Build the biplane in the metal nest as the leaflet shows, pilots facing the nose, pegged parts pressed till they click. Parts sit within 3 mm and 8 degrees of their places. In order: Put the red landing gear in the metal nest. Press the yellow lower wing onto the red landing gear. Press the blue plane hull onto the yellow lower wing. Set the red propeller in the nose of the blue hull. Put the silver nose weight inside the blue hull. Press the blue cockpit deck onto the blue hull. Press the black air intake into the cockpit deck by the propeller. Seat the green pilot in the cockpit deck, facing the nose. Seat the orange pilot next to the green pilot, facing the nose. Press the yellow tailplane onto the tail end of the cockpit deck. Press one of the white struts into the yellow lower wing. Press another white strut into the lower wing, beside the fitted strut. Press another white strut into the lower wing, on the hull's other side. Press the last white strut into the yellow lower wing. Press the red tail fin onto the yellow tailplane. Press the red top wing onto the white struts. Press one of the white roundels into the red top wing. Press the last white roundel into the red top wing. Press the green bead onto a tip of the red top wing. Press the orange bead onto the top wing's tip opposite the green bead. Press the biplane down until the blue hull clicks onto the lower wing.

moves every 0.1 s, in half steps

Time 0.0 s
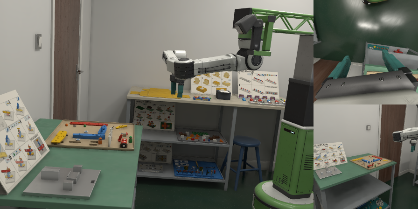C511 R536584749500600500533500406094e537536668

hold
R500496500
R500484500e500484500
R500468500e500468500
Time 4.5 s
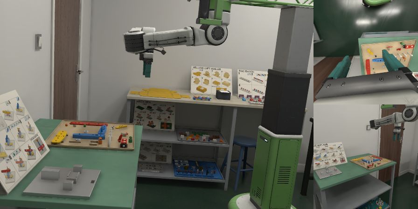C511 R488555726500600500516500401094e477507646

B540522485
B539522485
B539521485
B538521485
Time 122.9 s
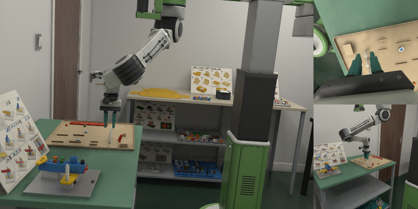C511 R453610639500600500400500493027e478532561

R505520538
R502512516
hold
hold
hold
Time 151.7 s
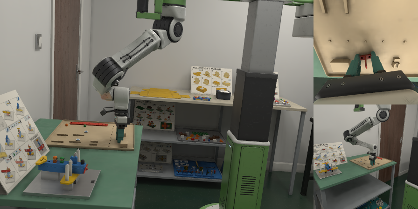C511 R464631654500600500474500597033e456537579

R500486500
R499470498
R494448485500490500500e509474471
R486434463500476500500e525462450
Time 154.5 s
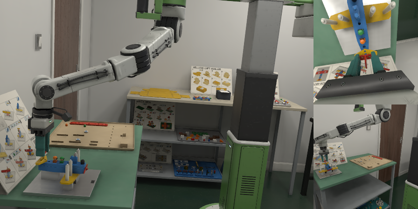C511 R410606527500600500501500400033e484521553

hold
hold
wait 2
R500500503
hold
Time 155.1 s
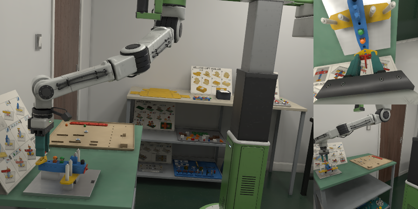C511 R410606527500600500501500400033e484520553

hold
hold
R500508500
R500516500
R500518500502500499500
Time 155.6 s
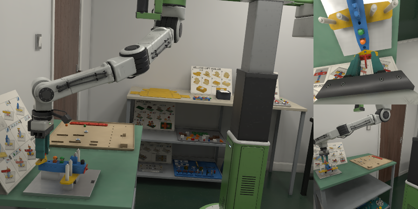C511 R410609528500600500500500400033e483522554

R500514500
R500514500
R500514500
R500514500
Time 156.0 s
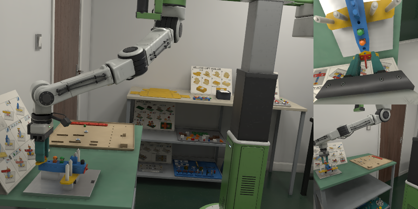C511 R410611527501600501501501400033e482523555

R501516502
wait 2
R501508502
R501502502500502500513
R501500502
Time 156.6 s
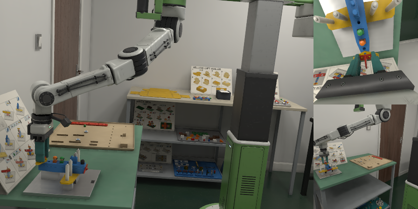C511 R410611527501600501500501400033e482524555

hold
hold
hold
hold
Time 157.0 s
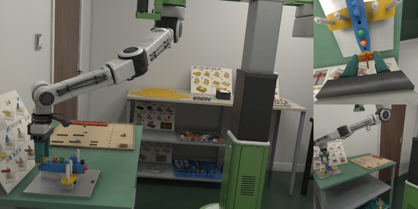C511 R410611528501600501500501400046e482524555

R500498497
R502486499
R500472500
R500458500
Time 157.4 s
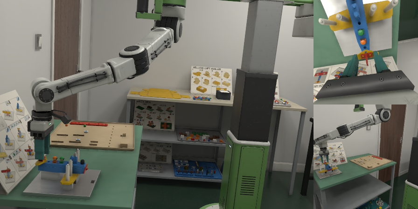C511 R410608527501600501500501400046e483522554

R499452506e514468485
R501456532
R501470566500498500507
R502488598
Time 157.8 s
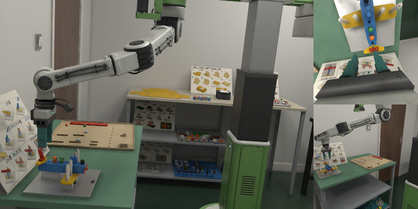C511 R410600537500600500501500400046e487517551

R501502618e516498495
R503510626
R501512628
R499512629500498500500
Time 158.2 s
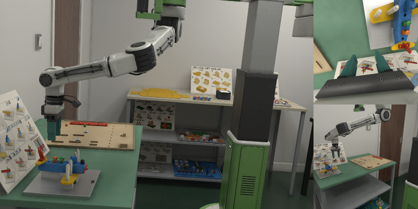C511 R410602563500600500501500400053e489518551

R499512629e477514512
R501512628e469512515
R501512628e462516520
R501514628502498499500e456522524
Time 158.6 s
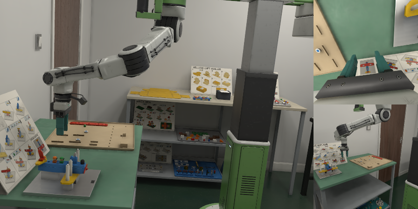C511 R410605590500600500502500400053e483522554

R501514628e452526530
R501512628e447526536
R501512628e443526541
R503512626500498500500e441528548
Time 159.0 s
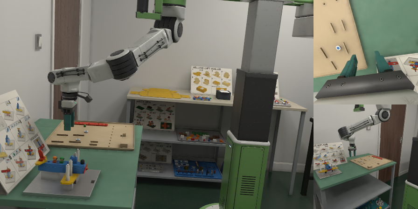C511 R411608617500600500503500400053e471527562

R501512628e438530555
R500512626e437530563
R501512628e439530569
R501512628501498502500e439528576
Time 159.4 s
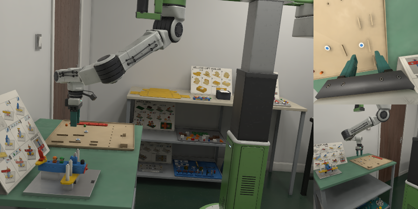C511 R411610644500600500504500400053e458533575

R501512628e441526582
R501512628e444526590
R502512625500500500500e449524596
R503512626500498500500e452520601
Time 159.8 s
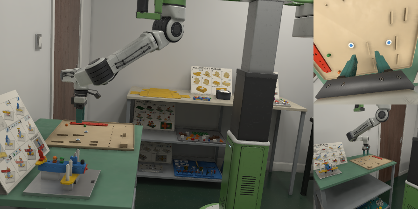C511 R411613670500600500505500400053e446539594

R501512628e457516605
R501512628e463512609
R500512626e468508612
R503514626e476506616
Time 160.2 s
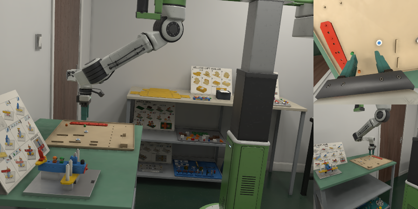C511 R411616697500600500506500400053e437541617

R502514625501498502500e482502619
R501516613e491498613
R499520597
R498522566
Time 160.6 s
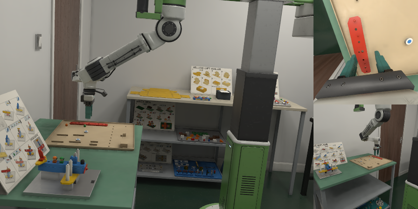C511 R412620720500600500507500400053e435541641

R499520536
R498512514
hold
hold
hold
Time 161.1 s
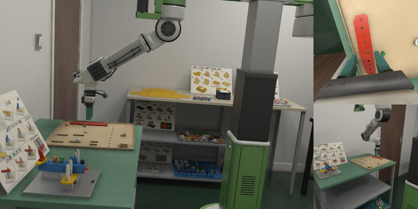C511 R412622723500600500507500400053e436542647

hold
R499508498
R499520498
R500530500500498500500
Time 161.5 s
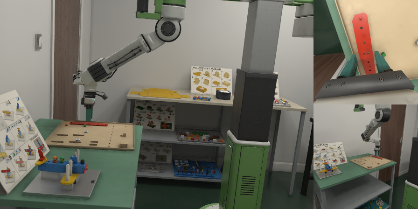C511 R411625723500600500507500400053e437543647

R500534500
R502530499
R502520499500500500460
R500508500500500500460
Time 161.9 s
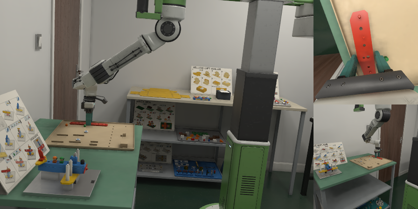C511 R412630723500600500507500400053e439545649

R498502501500500500460
R500500500
R500500500500500500460
R500500500500500500490
R500496500500500500490
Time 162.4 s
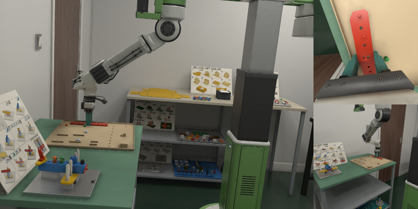C511 R411631723500600500507500400046e439545649

R500486500500500500490
R501472494500502500500
R504460468500508500500e484486455
R509458434500516500500e484488420
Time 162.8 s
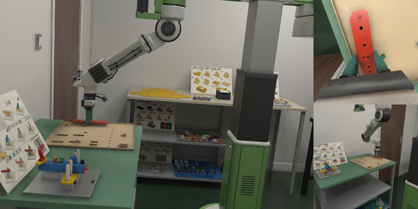C511 R412626720500600500505500400046e437544645

R513462402500522500500e493494389
R518470381499528498500e503496374
R518476371499530498500e512490370
R519480370499532498500e521484372
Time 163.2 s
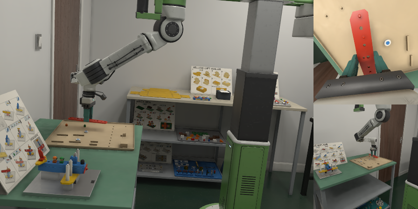C511 R415619697499600501486500401046e437542619

R519480370499532498500e527478377
R518480368499532498500e534472379
R518478368499532498500e539466383
R519480370499532498500e545460388
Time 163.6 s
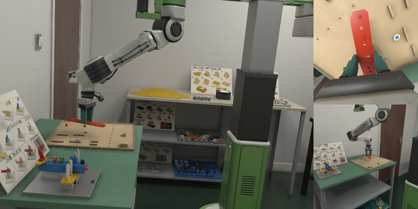C511 R418615670499600501464500407046e444536593

R519480370499530498500e551454394
R518480368499530498500e558450396
R519480370500532500500e563446403
R518478371500532500500
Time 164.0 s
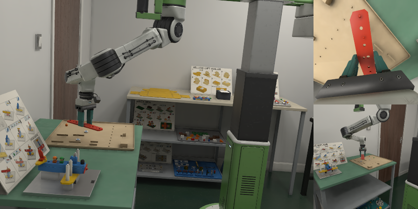C511 R422611643499600500444500417046e456526571

R518478371499530498500
R518480371499530498500
R518480371500530500500e577438436
R518478371500532500500
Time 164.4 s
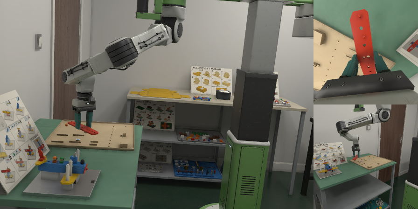C511 R426606615500600500427500432046e473514556

R518478371500532500500
R516480372498530501500e588466461
R516480372498530501500e594484469
R518480371500530500500e592496478
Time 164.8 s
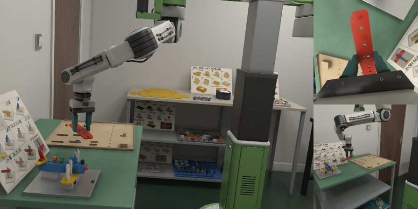C511 R430602588499600500413500450046e491506547

R518480371500532500500e587498484
R518480371500532500500
R517480374498532501500
R516480372498532501500
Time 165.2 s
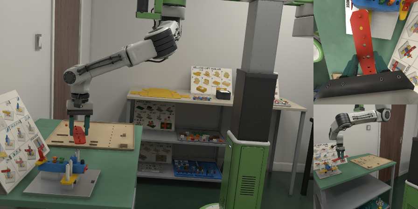C511 R433598561500600501404500471046e507504544

R518482371498532501500
R519488373500530500500e523492498
R517508387500528500500e510504500
R512526407497524500500
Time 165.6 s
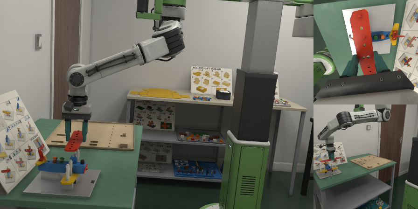C511 R437596535499600501400500492046e512503544

R507536445497514500500
R502532476498506501500
R499520496
hold
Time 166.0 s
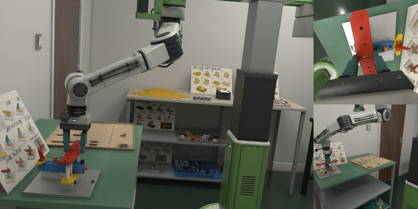C511 R438602527499600500400499499046e511508545

hold
hold
hold
R498508501500498497500
R500516503
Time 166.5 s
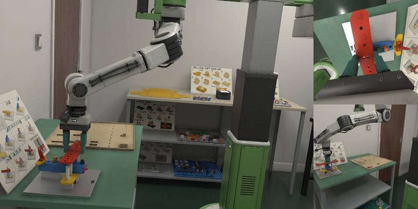C511 R438603527500600500400500499046e510509545

R498518504500498497500
R498514501
R500512500
R500514500
